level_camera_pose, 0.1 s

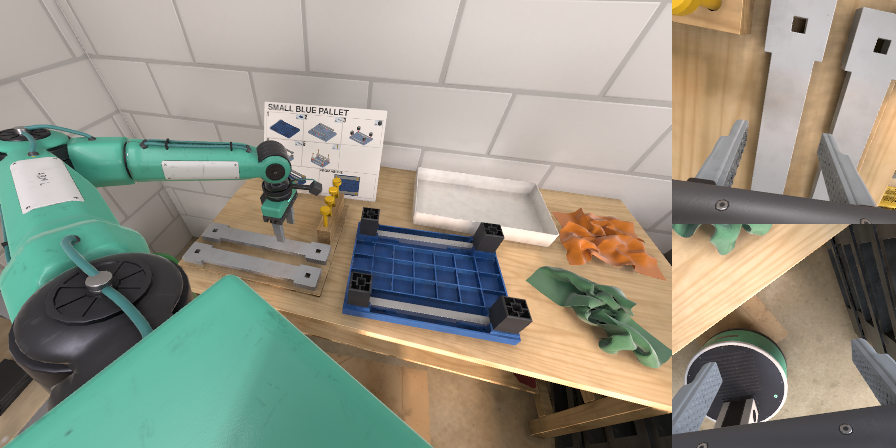R 604 379 76, 0 100 0, 78 0 -63, 110. L -136 522 492, 0 100 0, -24 0 -97, 59. Base. Head 39 46. Camera 1424, 0 72 70, 100 0 0
R651595269500600500578500437110 L466631373500600500476500403059 B500500500 E500500

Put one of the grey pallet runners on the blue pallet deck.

L457634375500600500476500403059
